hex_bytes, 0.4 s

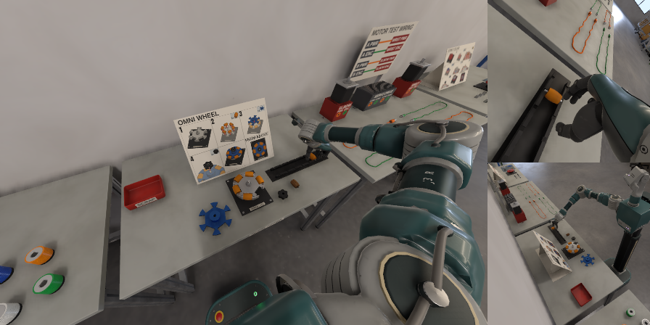R 334 580 537, 0 100 -1, 90 0 44, 44, tips 15 17 124, 24 76 126, 6 76 125, -10 40 66, -21 39 59. Base. Head -26 49. Camera 648, 0 76 65, 100 0 0

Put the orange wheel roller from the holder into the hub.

8C39888598008008008B2800800800800800800800800800800800800800800800800800800800800
